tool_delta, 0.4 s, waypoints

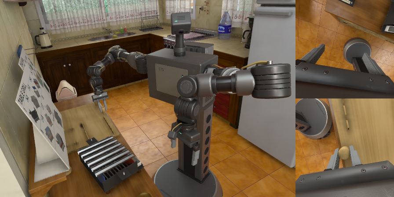R -387 740 1328, 15 94 -29, -89 0 -46, 28. L 97 580 639, -7 100 -1, -56 -3 83, 110. Base. Camera 785, -4 45 89, 100 8 0

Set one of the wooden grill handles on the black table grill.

R518501483500500501472 L500500500 B500500500
